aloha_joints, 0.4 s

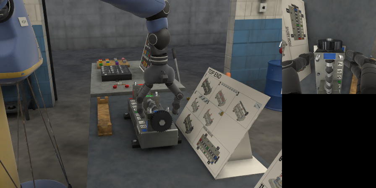R joints 115 58 -130 104 -69 8 -47, 720 -475 157, 1 1 -100, -100 -1 -1, 99, tips 0 -61 177, 15 63 178, -15 57 178. Torso joints 744. Base. Camera 561 -1335 513, 10 94 -31, 99 -11 -2
[2.003, 1.005, -2.263, 1.818, -1.198, 0.139, -0.819, 0.65, 0.000, -0.061, 0.177, 0.015, 0.063, 0.178, -0.015, 0.057, 0.178, 0.744, 0.000, 0.000, 0.000]

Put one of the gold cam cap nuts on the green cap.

[2.036, 1.000, -2.248, 1.833, -1.238, 0.157, -0.837, 0.58, 0.000, -0.052, 0.177, 0.015, 0.054, 0.178, -0.015, 0.051, 0.178, 0.744, 0.000, 0.000, 0.000]
